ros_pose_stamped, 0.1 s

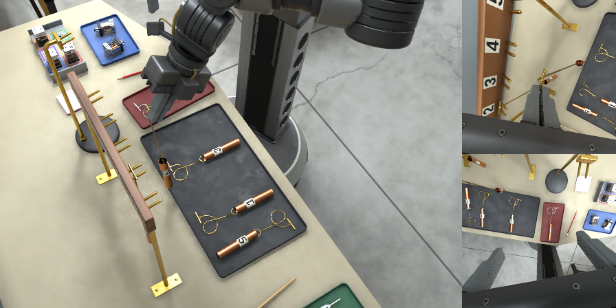R 457 -35 486, 0 0 -100, 0 -100 0, 110. L 592 138 381, 47 -20 -86, -79 33 -51, 3. Base. Camera 937 528 1080, -44 -28 -85, -59 81 4
right_pose: {position: {x: 0.4566, y: -0.0346, z: 0.4858}, orientation: {x: 1.000, y: 0.001, z: -0.001, w: 0.000}}
right_gripper: {position: 0.1100}
left_pose: {position: {x: 0.5919, y: 0.1380, z: 0.3813}, orientation: {x: -0.533, y: 0.803, z: -0.221, w: 0.149}}
left_gripper: {position: 0.0025}
base: {forward: 0.0000, left: 0.0000, turn_left: 0.000}

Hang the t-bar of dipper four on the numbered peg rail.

right_pose: {position: {x: 0.4567, y: -0.0342, z: 0.4857}, orientation: {x: 1.000, y: 0.001, z: 0.000, w: 0.000}}
left_pose: {position: {x: 0.6104, y: 0.1155, z: 0.3868}, orientation: {x: -0.530, y: 0.797, z: -0.242, w: 0.159}}
left_gripper: {position: 0.0000}
base: {forward: 0.0001, left: 0.0000, turn_left: 0.000}
